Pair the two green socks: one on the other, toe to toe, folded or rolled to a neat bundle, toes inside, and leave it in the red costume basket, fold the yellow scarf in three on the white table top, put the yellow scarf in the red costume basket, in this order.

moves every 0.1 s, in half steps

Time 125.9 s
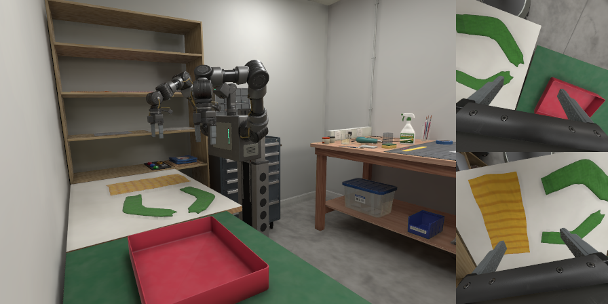C510 R399538616500600500557500418110e430453680 L477535517500600500558500418110e534464545

hold
B500500506
B500500521
L502500499 B500500539
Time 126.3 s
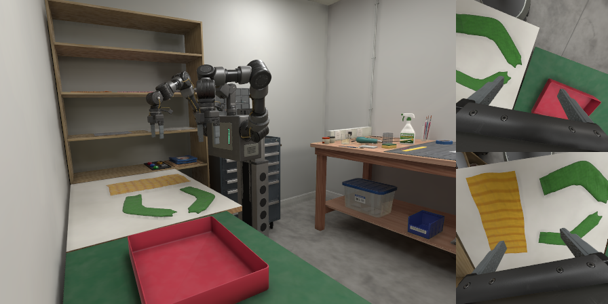C510 R401538612500600499561499421110e430453678 L482535516500600500561500421110e537464545

B500500550
R507498496 B500500549
L504500501 B500500538
B500500520
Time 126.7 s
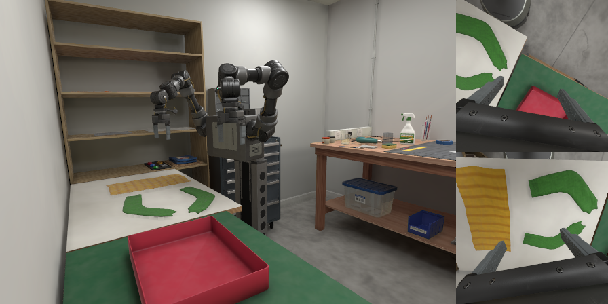C510 R412538596500600500571500429110e430453665 L505536512500600500571500429110e555464549

L493496504
R493502504 L491498502
L496500501
R500500500
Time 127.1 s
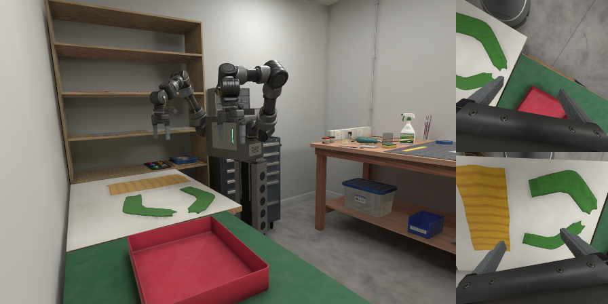C510 R411538597500600500571500429110e430453664 L504535512500600500571500429110e556464550

hold
hold
hold
hold
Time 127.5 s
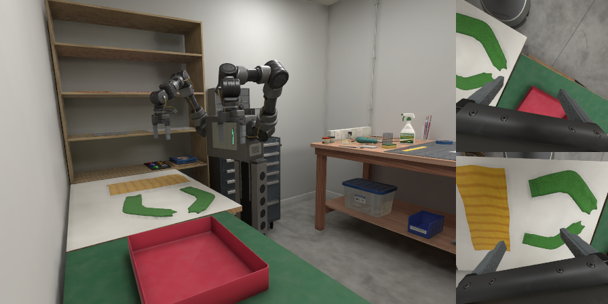C510 R411538597500600500571500429110e430453665 L504535512500600500571500429110e556464550

hold
hold
hold
L502498500
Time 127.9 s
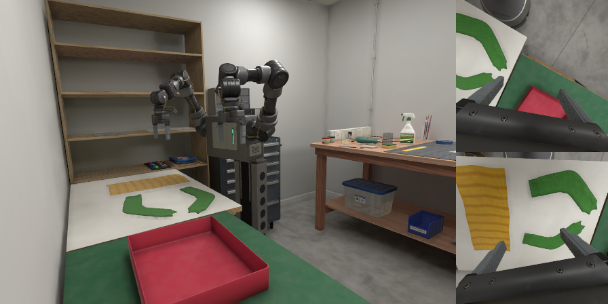C510 R411538597500600500571500429110e430453665 L504535512500600500571500429110e556464550

L504496499500502502500
L511494496500504502500
L518490492499506504500
L525488491499508506500
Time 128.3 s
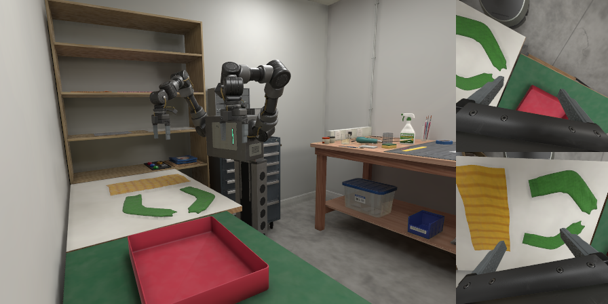C510 R411538597500600500571500429110e430453665 L507534511498600500569501427110e558464550

L529486490496508507500
L536484488496510507500e542494514
L540482487496514509500e545492517
L544482488496516509500e552496516
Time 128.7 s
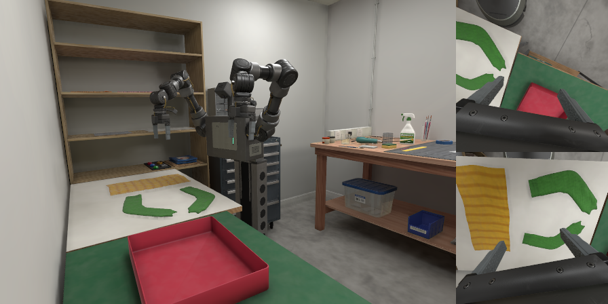C510 R411538597500600500571500429110e430453665 L514531509492600497562503421110e567463552

L550484489495518511500e558502516
L554486488495520513500e564506517
L556486488494522515500e570510518
L558488491494524515500e572514519
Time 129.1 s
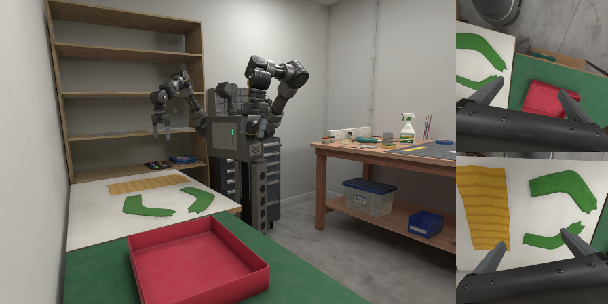C510 R411538597500600500571500429110e430453665 L525528506481598496549506413110e580464556

L559494493492528517500e575520520
L556500497492530519500e579526521
L556504499489532520500e580534519
L551510500489536520500e580540519
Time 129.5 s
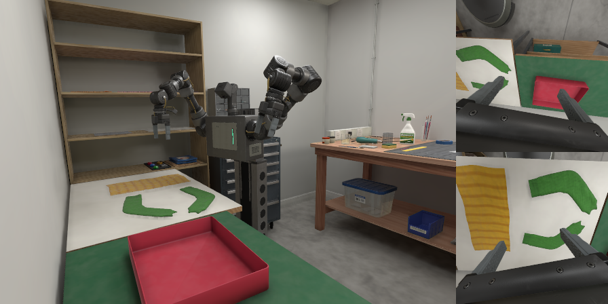C510 R411538597500600500571500429110e430453665 L537528505467594495528505404110e596470560

L545516500487538522500e576548516
L538520503484540525500e575556513
L529526507481544526500e573564511
L518530510479548528500e566570507
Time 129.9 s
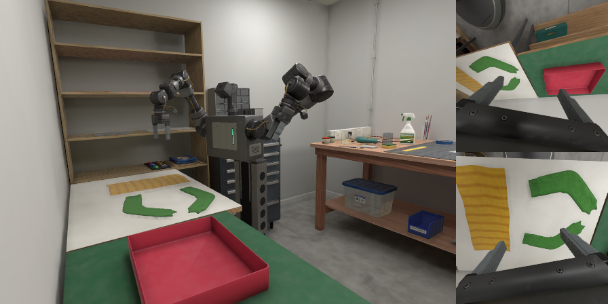C510 R411538597500600500571500429110e430453665 L544532506450586497498496400110e612481563

L506532512477550528500
L493534513475552529500
L480532516472554532500
L465530518468556533500
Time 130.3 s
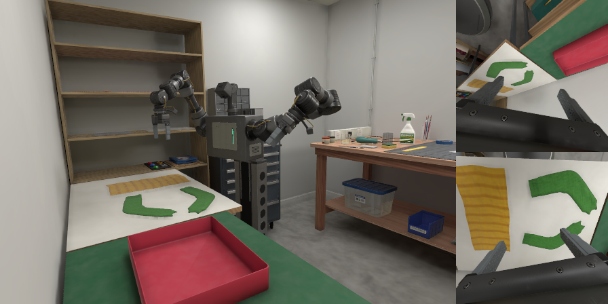C510 R411538597500600500571500429110e430453665 L542539509432573505465473410110e622497562

L454530522463556535500e522592478
L447538527466554531500e508594467
L443556532474552525500e492596455
L436570536478550515500e474588445
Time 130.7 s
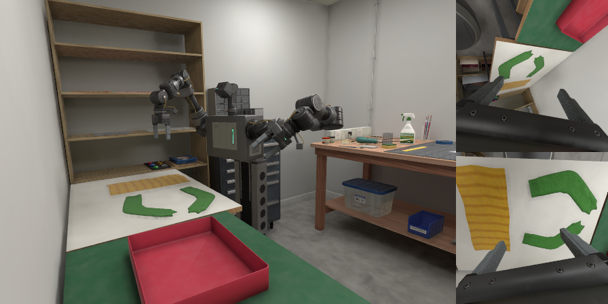C510 R411538597500600500571500429110e430453665 L531549515422561518444447436110e624516556

L418576536478552515500e450590431
L395574529481554518500
L376572520482552523500e406576412
L364572520482552523500e387564414
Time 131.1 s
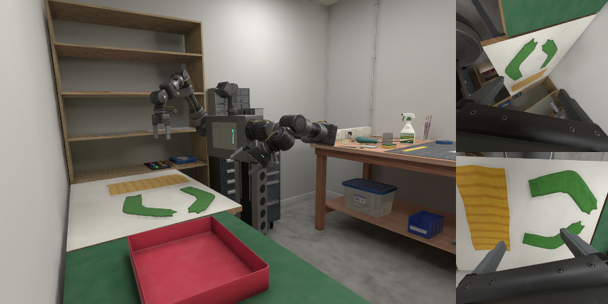C510 R411538597500600500571500429110e430453665 L509564520425554539434432468110e611533540

L360566529480552522500e376548424
L359556539478552522500e368532432
L363552550477550519500e365520444
L369548558473550518500e361512453
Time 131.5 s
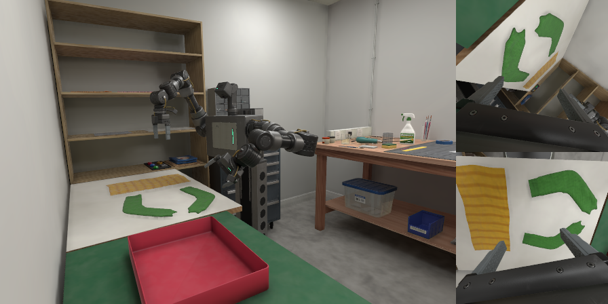C510 R411538597500600500571500429110e430453665 L481576529436551557440420503110e584541526

L374546563469552517500e356498464
L382544567467552517500e356484473
L392540567464552514500e357476487
L405534564464550514500e366468495
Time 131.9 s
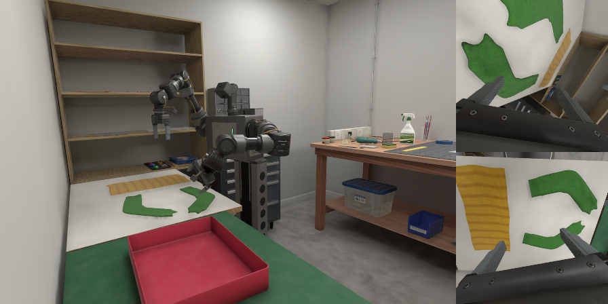C510 R411538597500600500571500429110e430453665 L457584542453559566458420542110e554539520

L414534560462552512500e362460509
L424532552460550511500e373456517
L431528548460550511500e379450525
L439524539461550509500e385446535
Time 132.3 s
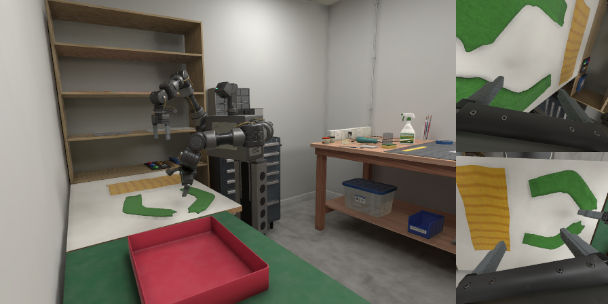C510 R411538597500600500571500429110e430453664 L442591553471573562486433573110e527530523

L446520528459548509500e393444543
L452516522459546507500e405444546
L458510513459544507500e412444553
L462508503460544505500e419448555
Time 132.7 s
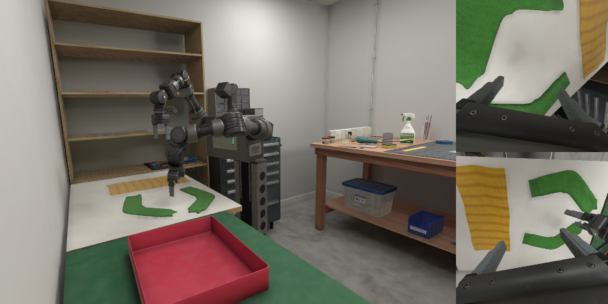C510 R411538597500600500571500429110e430453665 L432594557485588546516457589110e507518533

L470504489460546505500e429446557
L481498469462544505500e447452549
L492494453464540504500e462464538
L500490447471536501500e475474529
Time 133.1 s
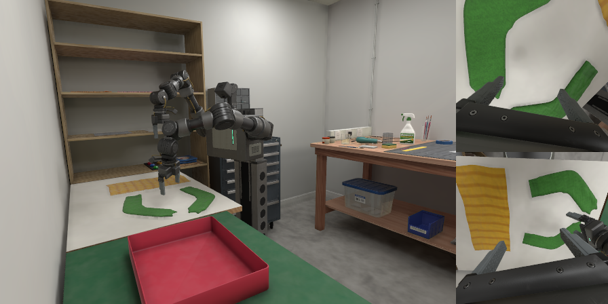C510 R411538597500600500571500429110e430453665 L429593550493597525544481588110e495509543

L506490448475532500500e480478524
L505488452478528499500e485480521
L504486458480526499500e485482519
L502484464482522498500e488484518
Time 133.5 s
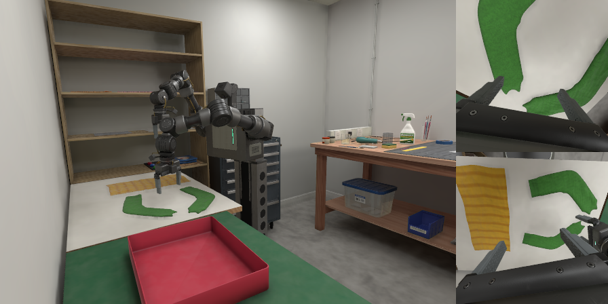C510 R411538597500600500571500429110e430453665 L429591540497599511561493579110e492505547

L504484466484520498500e488486516
L505486470486516497500
L503488478488514497500
L502490484492510498500
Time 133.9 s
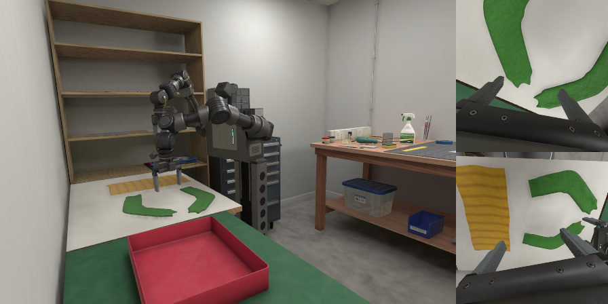C510 R411538597500600500571500429110e430453665 L430588535500600502569499572110e490502550

L501492488494508499500
hold
hold
hold
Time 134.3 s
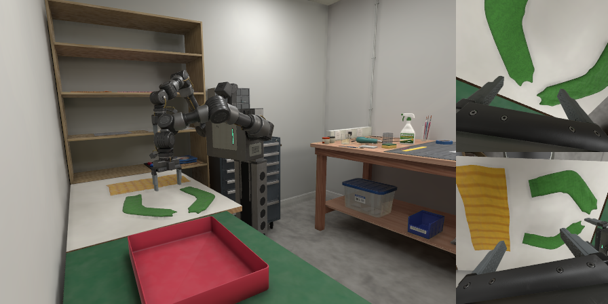C510 R411538597500600500571500429110e430453665 L430587534500600500571500570110e489501551

R492510498500510500496 L502502500500500500496
R485524494500522500484 L502506500500500500484
R470546489500540500500 L500512498
R459564484500554500487 L499518498500500500478
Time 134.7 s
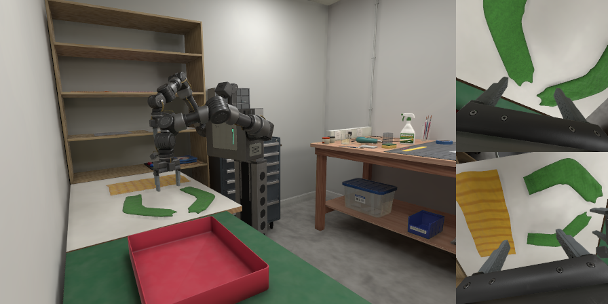C510 R407545595500600500555500417087e426456662 L430589533500600500571500570087e489502551

R451574482500562500500e435554468 L500520500
R451576482500566500488e421566469 L500520500500500500488
R450576484500566500500e419576471 L500520500
R450576484500566500488e427580471 L500520500500500500488
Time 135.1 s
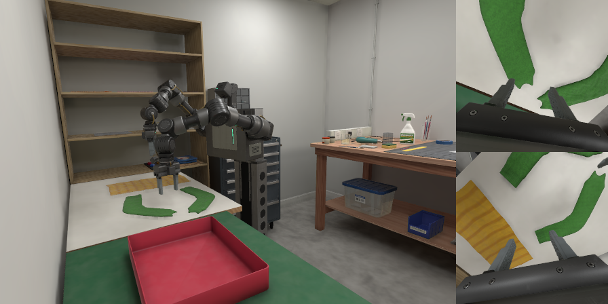C510 R397560592501600500512500401062e412469656 L430593533500600500571500570062e489504550

R450578484500566502500e435586472 L502520500
R451578482500566502487e441588472 L500518500500500500487
R453578483500566500500e449592472 L500520500
R453578483500568500500e459588472 L500520500
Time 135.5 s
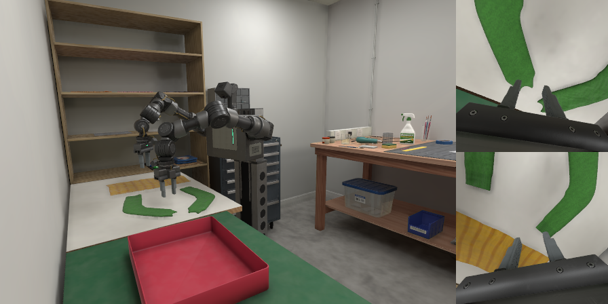C510 R386576588501600500465500406044e399487650 L430597533500600500571500570044e488507549

R456582486500566500500 L500520500
R464586487500564502500 L500518500
R476592490500548502500 L502520500
R485590494500530502500 L502520500
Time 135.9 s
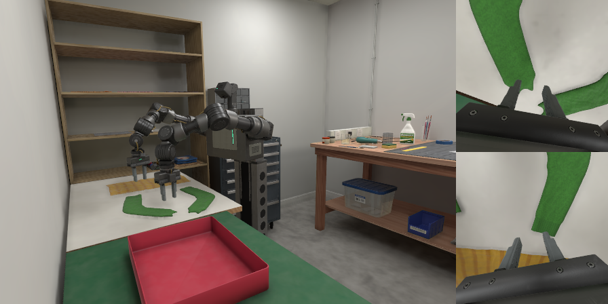C510 R380594586500600500431500427044e394503645 L430602533500600500571500570044e488510549

R490574498500514500500 L500516500
R496548499 L500510500
R500524500 L500504502
hold
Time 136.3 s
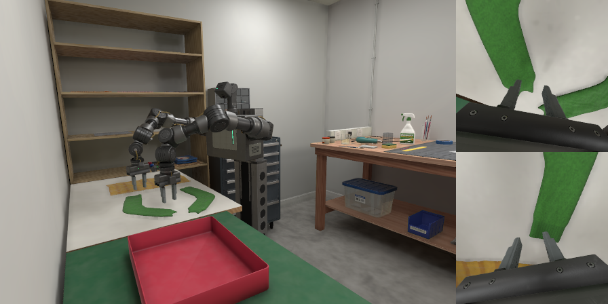C510 R379603586501600500429501430044e393511643 L430604533500600500571500570044e488511549

R502500500
hold
hold
R500514498 L500514500498498500500
R499530496500498502500 L502532500e500532492
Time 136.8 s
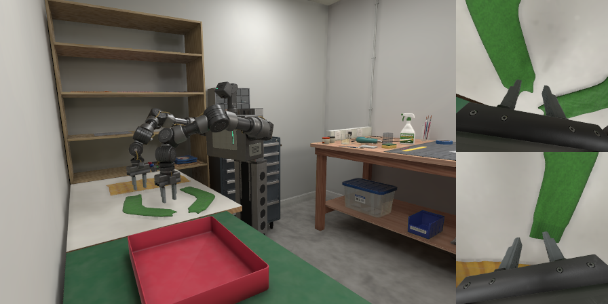C510 R379604586500600500429500430044e393512643 L430604533500600500571500570044e487512549

R497552495e496548491 L502552500500498500500e498548489
R496560493500498500500 L503560497e498552489
R497550495 L501550496500498500500
R499532498500498500500 L500532500
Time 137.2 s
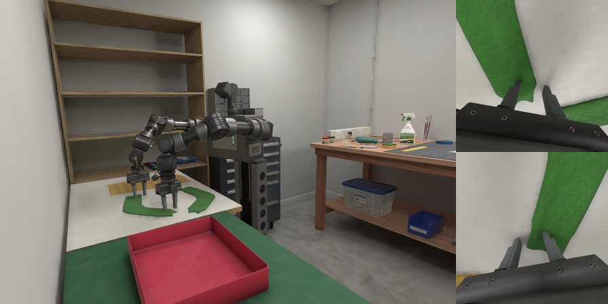C510 R378615584500600500430501429043e393521641 L431615533500600500570500571044e487521547

L501514502
R500514502 L501514502500500500497
R500514500500500498497 L500514500502500499500
hold
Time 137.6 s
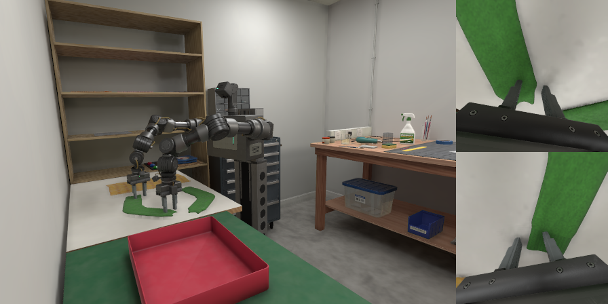C510 R378615584499600499430498429044e392522641 L430615533498600498570502572041e487522546

hold
hold
hold
hold
R500512502503500497487 L502512500503500497487
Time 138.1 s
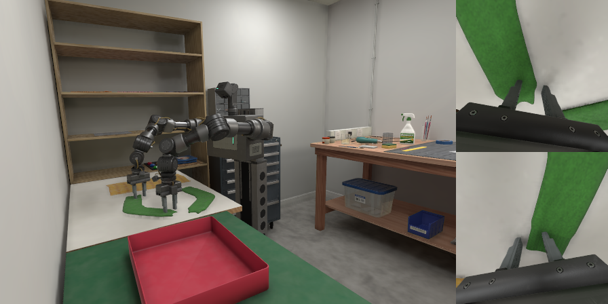C510 R378615584499600498430498429034e392522641 L430615533499600499570502572041e487522546

R498512500503500497473 L500512500503500497473
L499512498
R500512500505500497493 L500510500503500497467
R500510500502500499493 L502510500
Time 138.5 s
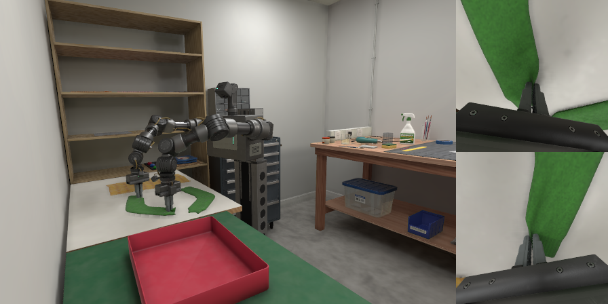C510 R378615584499600499430499429005e393522640 L430615533499600499570501572002e486522547

R500510500502500499500 L500510500
R498510500502500499495
L499508498
R498508500
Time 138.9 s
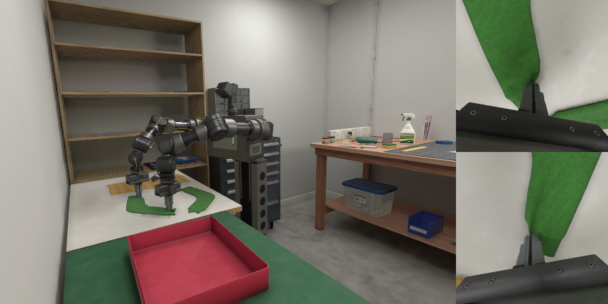C510 R377615583499600500430499429002e394522640 L430615532500600500570500572002e486522548

hold
hold
R500494500 L499498498
R500474500 L500484498
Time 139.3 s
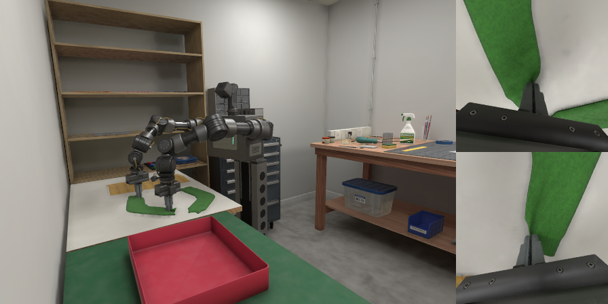C510 R377614583500600500430500429002e394522640 L430615532500600500570500572002e486522548

R498440500 L500460500
R500408500 L501434502
R501390502 L501420502
R505390503 L502420500
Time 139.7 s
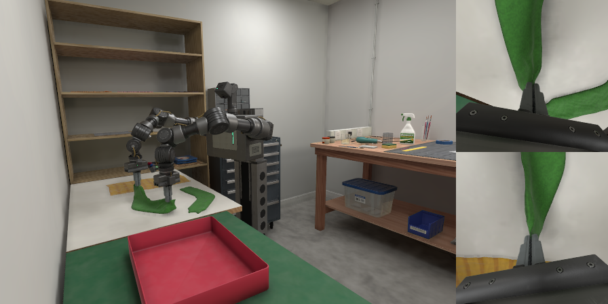C510 R377596583500600500430499429002e395511641 L430602532500600500570500572002e487514548

R519398507 L500424500500500500500
R538408511 L502424500500502500500
R564434523500506500500 L512424503500506500500
R587462531500512500500 L525428506500512500500
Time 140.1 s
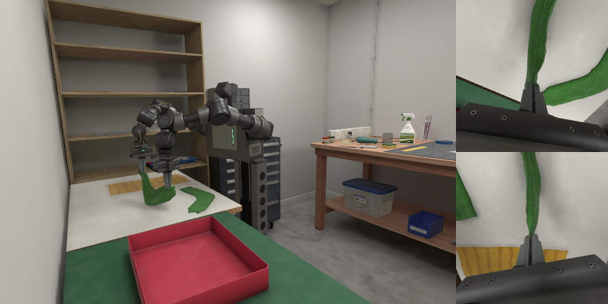C510 R387579587499600500428499431002e396497646 L431586532499600500572501570002e490504550

R600488536500516498500e490468533 L543442508500516500500
R605500535500518498500e495476523 L559460512500518498500
R607504535500518498500 L571480513500518498500
R609504536500518498500 L576494516500520500500
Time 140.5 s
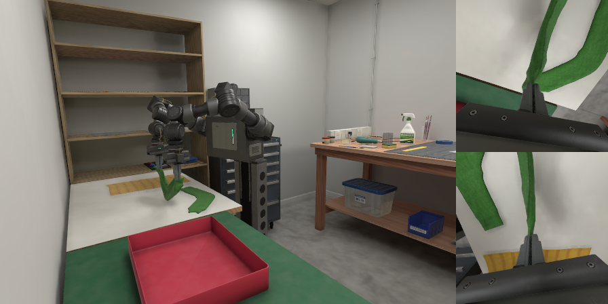C510 R408579594500600500420499440002e394492652 L443579535500600499580501560002e501494544

R605504535500520498500e509488498 L576500516502520500500
R605504535500520500500e520478492 L576502516502518499500
R607504535500520500500e526482484 L577502514500518498500
R606504537500520498500e525492479 L579504514500518498500
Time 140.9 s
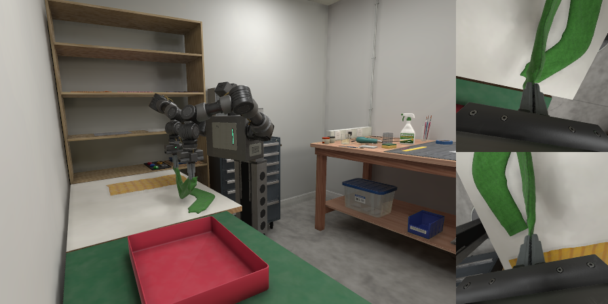C510 R430579601499600499413499451002e397489650 L459579538500600499587501549002e517491537

R604502537500520498500 L576504516500520500500
R602502536500518498500 L576504516500520500500
R605504535502518499500 L576504516500520498500
R605504535502520499500 L577502514500518498500
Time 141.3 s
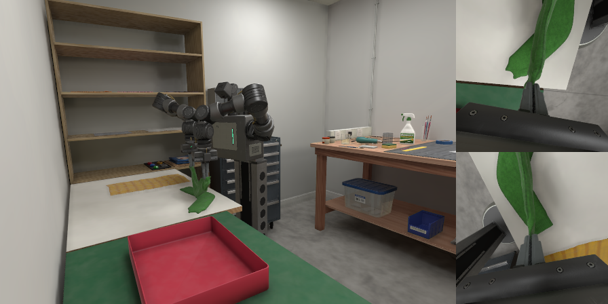C510 R451580608500600500407500463002e404489644 L475580541500600499593501537002e531491533

R603502534500520500500 L574504515500518498500
R595502533500518500500 L571504514500518500500e563496492
R574502526500514500500 L555502511502514500500
R549502518500510498500 L537500509502508500500
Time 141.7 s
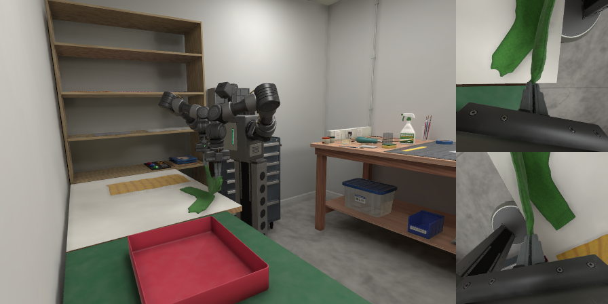C510 R469580614499600500404499473002e415488636 L488581543499600500596501527002e544490531

R522502509500506498500 L516500504500504498500
hold
R498500500 L498500501
hold
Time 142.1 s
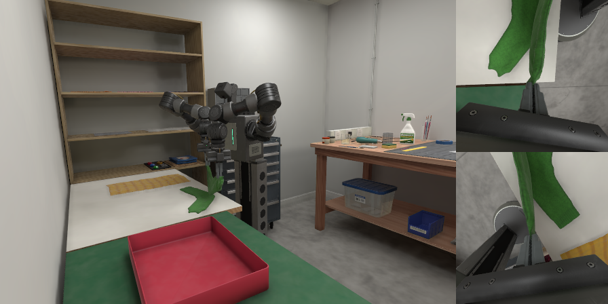C510 R470581614500600500403500475002e417488635 L489581544500600500597500526002e545490531

L502500500
hold
hold
hold
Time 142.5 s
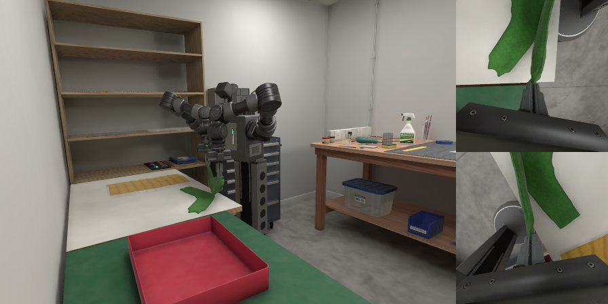C510 R470581614500600500403500475002e417488635 L489581544500600500597500526002e545490531

hold
hold
hold
hold
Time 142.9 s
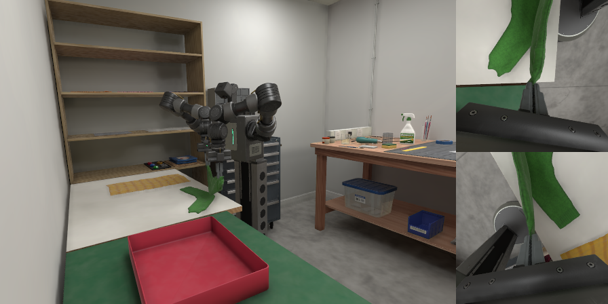C510 R470581614500600500403500475002e417488635 L489581544500600500597500526002e545490531

hold
hold
hold
hold
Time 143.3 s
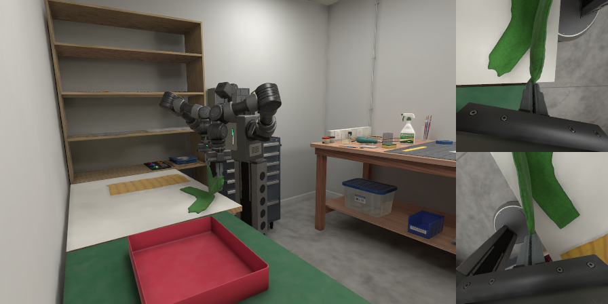C510 R470581614500600500403500475002e417488635 L489581544500600500597500526002e545490531

hold
hold
hold
hold
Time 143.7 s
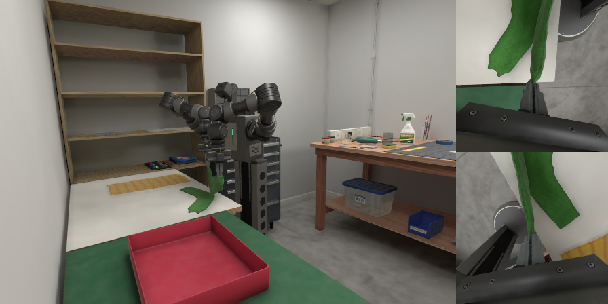C510 R470581614500600500403500475002e417488635 L489581544500600500597500526002e545490531

hold
hold
hold
hold
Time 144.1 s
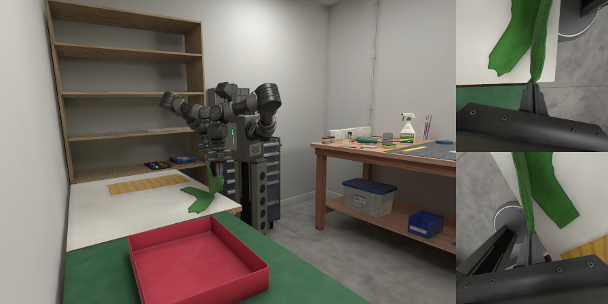C510 R470581614500600500403500475002e417488635 L489581544500600500597500526002e545490531

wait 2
R494510501 L498512501
R485524501500500500500 L491526504
R471542499500498500500e482524496 L477544501500498500500
R458554496500496500500 L464556498500496500500
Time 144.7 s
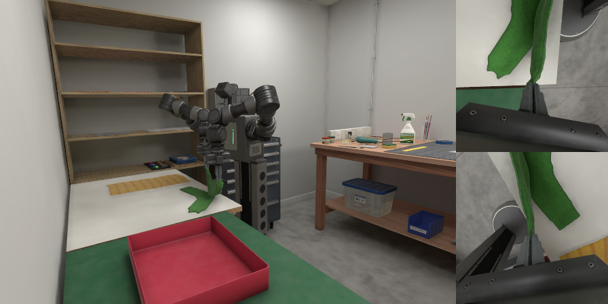C510 R468585614500600500403500474002e414491635 L487586544500600500597500526002e542493529

R447558492500496500500 L455560491500496500500
R444556487 L450556486
R444554483 L446552485
R444552483 L446552485500500502500
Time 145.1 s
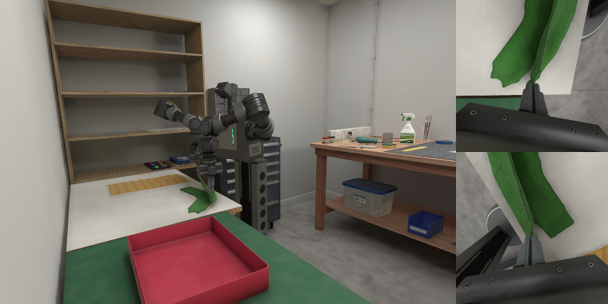C510 R457597612500600500404500472002e407500635 L477597542501600500596500528002e530501528

R444552483 L444552485
R442552484 L444550483
R440550484 L442546482
R442544484 L442542482
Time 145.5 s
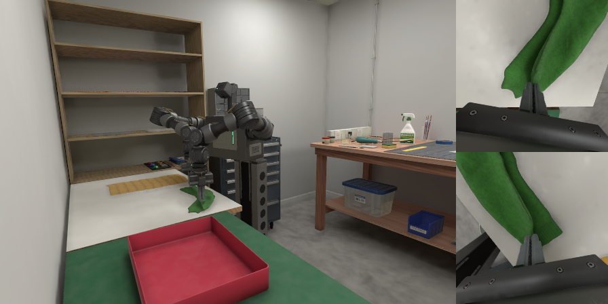C510 R445608609500600500404500472002e399509638 L466608538500600500596500528002e519509529

R454530485 L452528487
R466518488498500500511 L467518490498500500512
R481508493 L482508496
R492502498500500502521 L492504498500500502526
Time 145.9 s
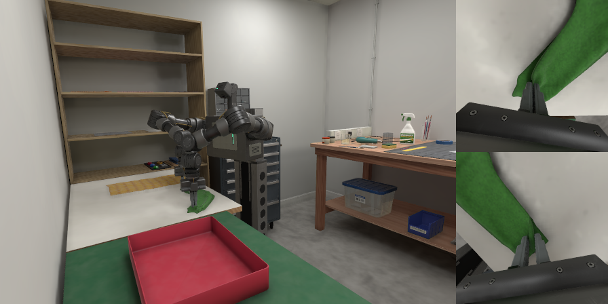C510 R437612606501600500404501472013e395513640 L458612536501600500596500528008e511513532

R496500499 L496500499
R498502500 L499502498
R498502500
hold
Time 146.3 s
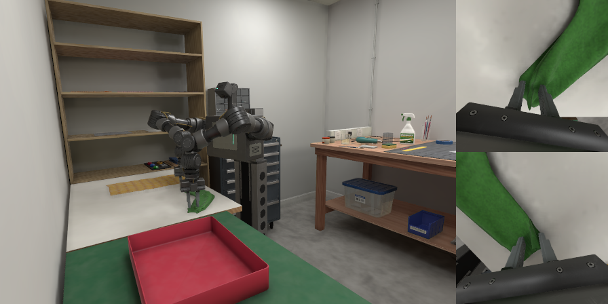C510 R436613606500600500404500472028e395513640 L457613536499600500596501528028e511513531

hold
hold
hold
R500486500 L500490500
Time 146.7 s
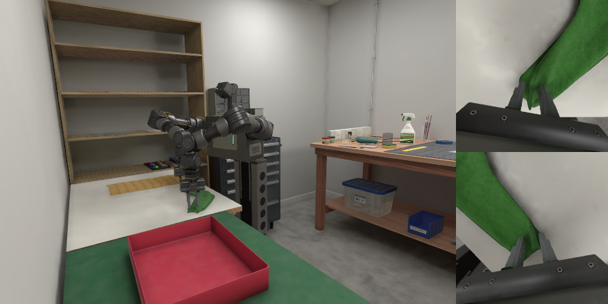C510 R436613606500600500404500472028e395513640 L457613536499600500596501528028e511513531

R500468502 L500480502500498500500e499480506
R491446510500506500500 L500466502500492500500
R483436521500514500504e486446536 L497454503500482500503
R465450535500534500500e470458550 L491452510500460500500
